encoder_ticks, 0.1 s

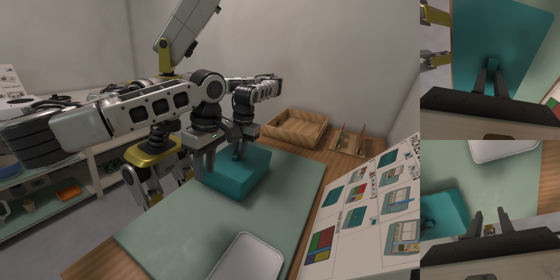R joints 97 55 -79 117 -78 103 -115, 374 -211 165, 0 0 -100, -2 -100 0, 34. L joints 94 20 -88 110 -85 93 -2, 356 19 106, 0 1 -100, 100 -2 0, 17. Torso joints 384. Base. Camera 608 -533 449, -51 74 -44, 81 58 4
3151,2673,1153,3384,1157,3221,741,34,3122,2276,1052,3296,1083,3104,2030,17,384,0,0,2048

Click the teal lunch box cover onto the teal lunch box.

3150,2671,1152,3379,1156,3221,738,34,3104,2278,1036,3297,1061,3089,2027,0,383,0,0,2048
